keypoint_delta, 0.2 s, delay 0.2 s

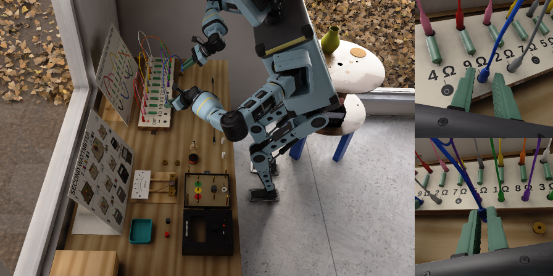R -59 1287 1655, -76 63 -16, -21 1 98, 10. L -128 1362 1457, -67 63 40, 51 0 86, 24. Base. Camera 1420, 3 74 67, 100 -4 0

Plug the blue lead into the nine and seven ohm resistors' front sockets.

R487495464493499521500499502 L536435468486499483495499478
